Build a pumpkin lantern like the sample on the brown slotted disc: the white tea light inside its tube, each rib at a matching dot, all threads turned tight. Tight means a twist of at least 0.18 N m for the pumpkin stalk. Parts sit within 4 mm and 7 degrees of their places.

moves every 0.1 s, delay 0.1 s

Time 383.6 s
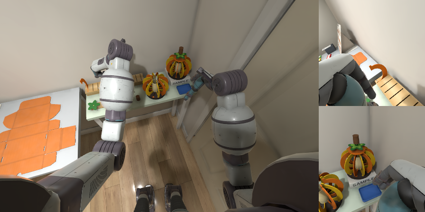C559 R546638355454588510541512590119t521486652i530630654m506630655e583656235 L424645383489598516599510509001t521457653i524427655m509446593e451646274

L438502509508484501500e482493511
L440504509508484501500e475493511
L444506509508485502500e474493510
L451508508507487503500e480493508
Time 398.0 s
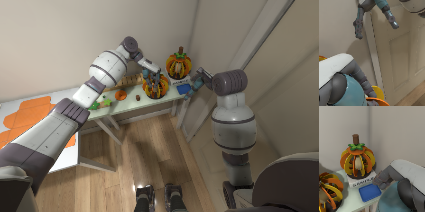C559 R545638356454588510541512590119t521486652i530630654m506630655e583656236 L495659379506593465400507503000t522455652i525430655m509444579e416617303

L500496500
L499485498i499498500m500500502
L498474495t500502501i499496500m500499505
L492471491502499501500t500507501i499493500m500500506
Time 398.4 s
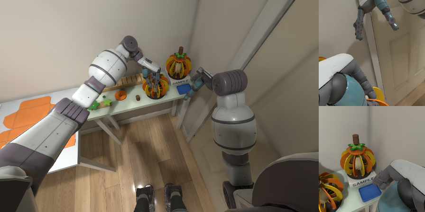C559 R545638355454588510541512590119t521486652i530630654m506630655e583656235 L495657378506593465400507502000t522455652i525430655m509444579e415617303

L484477487504498501500t500510501i499490500m500504507
L469496485506497501500t500512500i499489500m500502508
L457514485508496500500t500510500i499490500
L449530490508496501500m500498504
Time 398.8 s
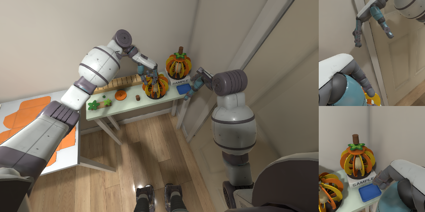C559 R545638356454588510541512590119t521486652i530630654m506630655e582656236 L488648374505595471400505500010t522464653i523420655m509447588e405617299

L447533498508496501500m500499503
L446531509509496502500
L446529515510495502500
L444524517510495502500
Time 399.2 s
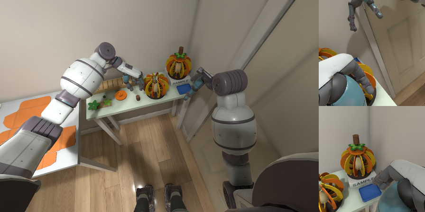C559 R546638356454588510541512590119t521486652i530630654m506630655e583656236 L466661374505598483400504495020t522470653i523414655m509445593e392620285

L444522513509496502500
L450519510508496503500e480494484
L461520507507497503500
L477519505505498502500
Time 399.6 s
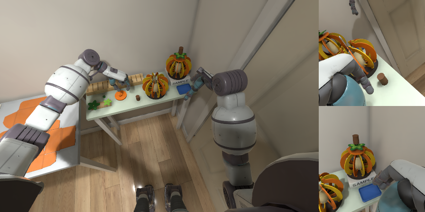C559 R546638356454588510541512590119t521486652i530630654m506630655e583656236 L443671380503600496401503489020t522470653i523414655m509445593e383619278

L490519501
L499511500
hold
hold
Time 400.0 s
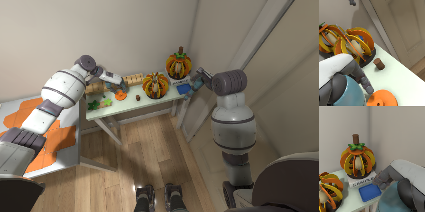C559 R545638356454588510541512590119t521486652i530630654m506630655e583656236 L437678382502600500401502487020t522470653i523414655m509445593e381619275

hold
L500506498501499500500
L499511498
L499513498
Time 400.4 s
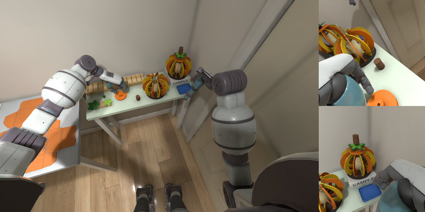C559 R545638356454588510541512590119t521486652i530630654m506630655e583656236 L437678382501600501401501487020t522470653i523414655m509445593e381620275

L500510500
L501508500
L500505500
L500502500
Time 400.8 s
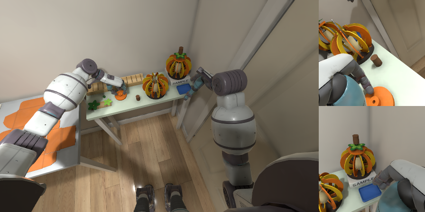C559 R545638356454588510541512590119t521486652i530630654m506630655e583656236 L437683381502600501401502486020t522470653i523414655m509445593e382621274

hold
Lt500498500i500501500
Lt500494500i500504500
hold
Lt500495500i500504500
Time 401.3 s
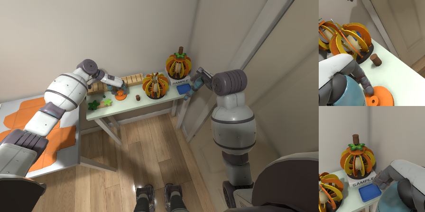C559 R545638356454588510541512590119t521486652i530630654m506630655e583656236 L437683381501600501401501486018t522469653i523415655m509445593e382621274

Lt500496500i501504500
Lt500496500i501504500
Lt500496500i501504500
Lt500495500i500499500
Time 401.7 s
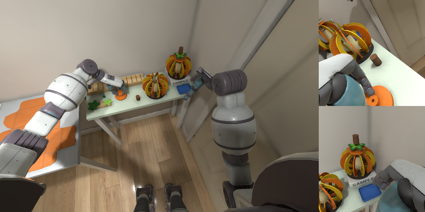C559 R545638356454588510541512590119t521486652i530630654m506630655e583656236 L437683381501600501401501486011t522464653i523419655m509445593e382621274

Lt500499500i500501500
Lt500497499i500505499m500500499
Lt500495498i501509498m500501496
Lt500494498
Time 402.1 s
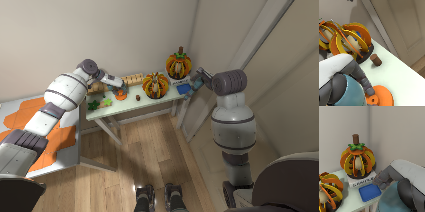C559 R545638356454588510541512590119t521486652i530630654m506630655e583656236 L437683381501600501401501486009t522462654i523419655m509445593e382621274

Lt500493498i501507498m500500496
L500498500m500500496
L500495500m500500496
L499491500m500500496
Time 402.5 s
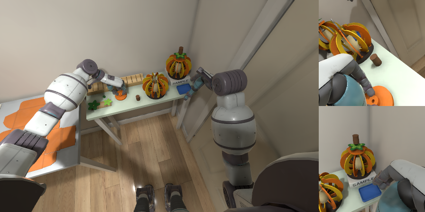C559 R545638356454588510541512590119t521486652i530630654m506630655e583656236 L437683381501600501401501486008t522462653i524421655m509446588e382621274

L500488500
L500489500m500500496
L500492500
L500496500m500500496
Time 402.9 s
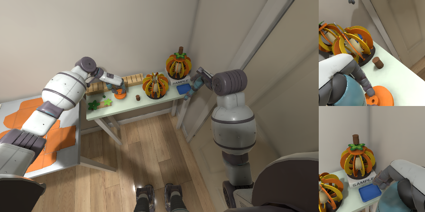C559 R545638356454588510541512590119t521486652i530630654m506630655e583656236 L437679381501600501401501486008t522462653i524421655m509446584e381620274

hold
hold
L506489501500496500500m500498498
L514477502500490500500
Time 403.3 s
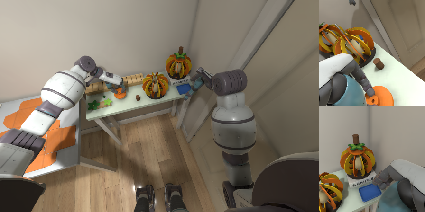C559 R545638356454588510541512590119t521486652i530630654m506630655e583656236 L437678381501600501401502486008t522462653i523421655m509446580e381620274

L527467504500483500500
L538464505500478500500
L545462507500475500500
L547461508500473500500
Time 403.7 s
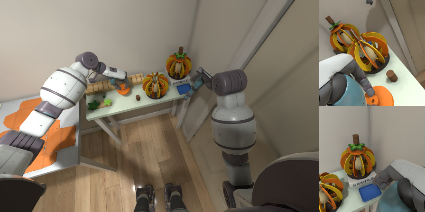C559 R546638356454588510541512590119t521486652i530630654m506630655e583656236 L447666383501600501406501465008t522462653i523421655m509444578e381620273

L548461508500473499500
L547460508501473499500
L545458507501474500500
L544458507500474500500
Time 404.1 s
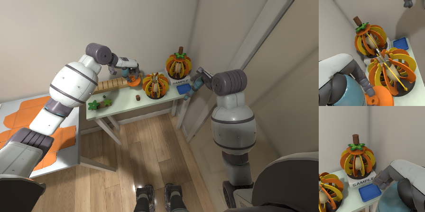C559 R545638356454588510541512590119t521486652i530630654m506630655e583656236 L466649386501600501427502432009t522462653i523421655m509444578e387623277

L547464507500474500500
L549474506500475500500
L546484505500478500500
L539492504501483500500
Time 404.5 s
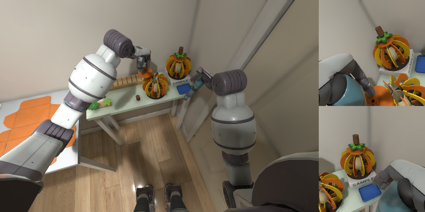C559 R545638356454588510541512590119t521486652i530630654m506630655e583656236 L486635389501600501457502410009t521462653i523421655m509444578e403626287

L525502503500488501500
L513508502500493501500
L504508501
L501507500
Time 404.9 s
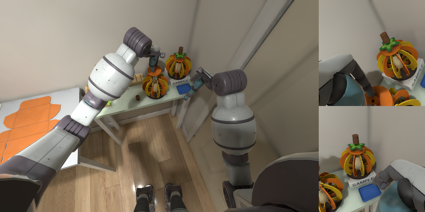C559 R545638356454588510541512590119t521486652i530630654m506630655e582656236 L497634390500600502475502403008t521462653i523421655m509444578e416629291

L500504500
hold
L500501500
L500501500
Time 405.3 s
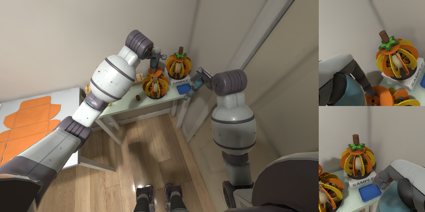C559 R545638356454588510541512590119t521486652i530630654m506630655e583656236 L498635390500600502475502403008t521462653i523421655m509444578e416630290

hold
hold
hold
L499501500
L499502501
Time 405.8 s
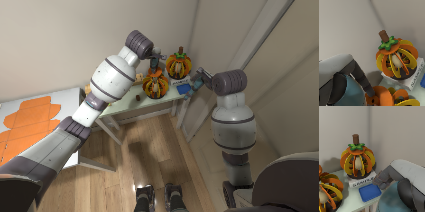C559 R545638356454588510541512590119t521486652i530630654m506630655e583656236 L498636390500600502475502403008t521462653i523421655m509444578e416630290

L499503502
L500503501
L500504500
L500504499
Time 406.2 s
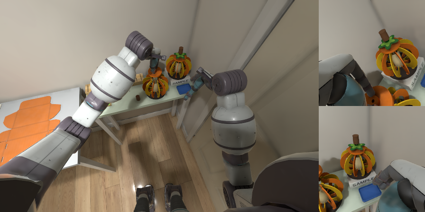C559 R545638356454588510541512590119t521486652i530630654m506630655e583656236 L497637391500600502475502403008t521462653i523421655m509444578e416630290

L499504500
L500504500
L500505500
L500506500
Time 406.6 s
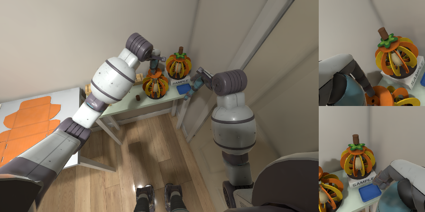C559 R545638356454588510541512590119t521486652i530630654m506630655e583656236 L497639391500600502475502403008t521462653i523421655m509444578e416630289

L500506500
L500506500
L500506500
L500506500
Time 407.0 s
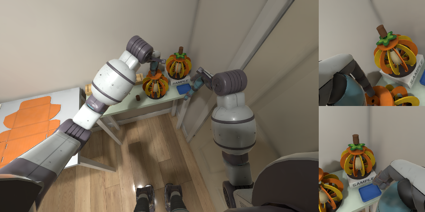C559 R545638356454588510541512590119t521486652i530630654m506630655e583656236 L497641391500600502475502403008t521462653i523421655m509444578e416631288

L500506500
L500506500
L500506500
L500506500
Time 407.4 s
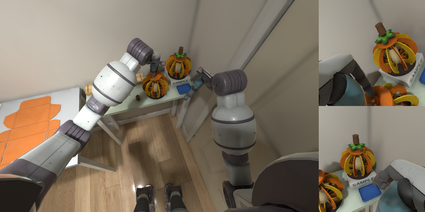C559 R545638356454588510541512590119t521486652i530630654m506630655e583656236 L497644391500600502475502403008t521462653i523421655m509444578e416632287

L500506500
L500506500
L500506500
L500506500
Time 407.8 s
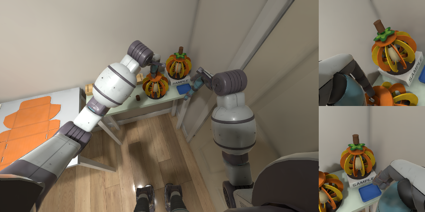C559 R545638356454588510541512590119t521486652i530630654m506630655e583656236 L497646391500600502475502403008t521462653i523421655m509444578e416633286

L500506500
L500505500
L500505500
L500505500
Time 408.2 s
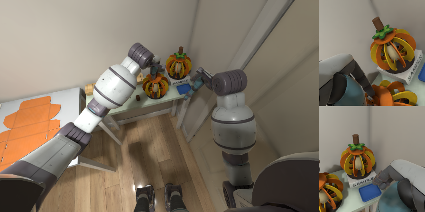C559 R545638356454588510541512590119t521486652i530630654m506630655e583656236 L497649391500600502475502403008t521462653i523421655m509444578e416633285

hold
hold
L500500500
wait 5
Lt500497499i500503499
Lt500499500i500501500
Lt500501500i500499500
hold
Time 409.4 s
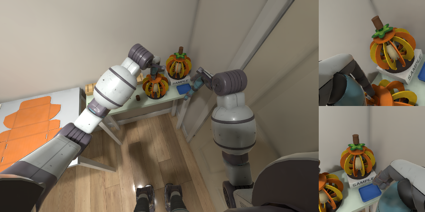C559 R545638356454588510541512590119t521486652i530630654m506630655e583656236 L497650391500600502475502403010t521463653i523420655m509444578e416634285

Lt500501500i500499500
Lt500501500i500499500
Lt500505500i499495500
Lt500506500
Li500498500
Lt500504500
hold
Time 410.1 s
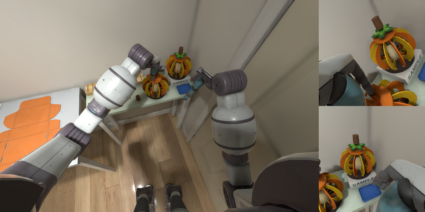C559 R545638356454588510541512590119t521486652i530630654m506630655e583656236 L497650391500600502475502403018t521468653i523415655m509444578e416634285

L500499500
L500491500t501499500
L500479500m500501503
L499470500t500499500i500499500m500501507
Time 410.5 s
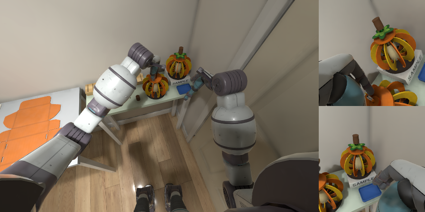C559 R545638356454588510541512590119t521486652i530630654m506630655e583656236 L497647390500600502475502403019t522469653i523416655m509444578e416633285

L497469499
L488478496500503500500t499504500i499496500m500500507
L473490491500506500500t500507500i499493500m499500507
L456504486500509500500t500510500i499490500m499501506
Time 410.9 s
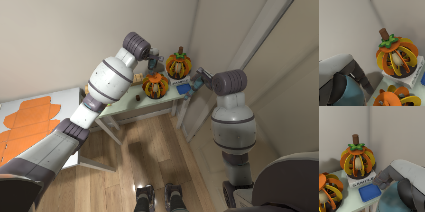C559 R545638356454588510541512590119t521486652i530630654m506630655e582656236 L494636390500600503472503404021t521471653i523413655m509445587e414630288

L445512483500510499500t500508500i499492500m500500503
L441519482500511499500m500500502
L441522482500512500500m500500502
L442523482500512500500
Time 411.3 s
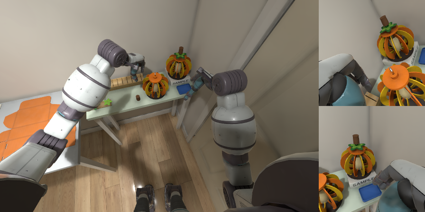C559 R546638356454588510541512590119t521486652i530630654m506630655e583656236 L472642383501600503458503409034t521479653i522404655m509445592e396629276

L442523483499512500500
L442524484499511500500
L442523485500511499500
L442524485500512499500
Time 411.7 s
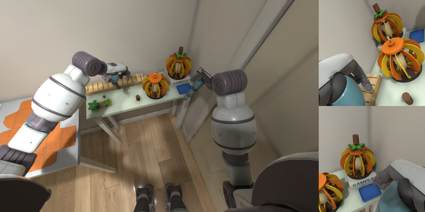C559 R545638356454588510541512590119t521486652i530630654m506630655e583656236 L448652376501600503443503418034t521480653i521404655m508446593e376623261

L442524486500512500500
L442525486500511500500
L443525485499511500500
L443525484499511500500
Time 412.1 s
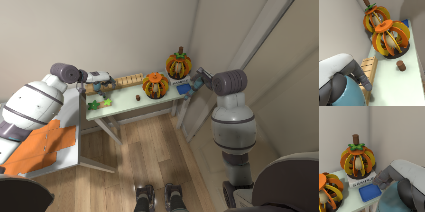C559 R545638356454588510541512590119t521486652i530630654m506630655e583656236 L423662370502600504430504429034t521480653i521404655m508446593e362615248

L444524485500511500500
L450525486500511500500
L458522488500509500500
L470520491500507500500
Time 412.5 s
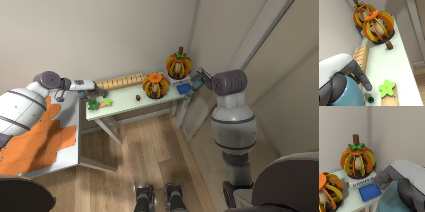C559 R546638356454588510541512590119t521486652i530630654m506630655e583656236 L402672364503600503420504441034t521480653i521404655m508446593e355609241

L483518495
L493514498499502501500
hold
hold
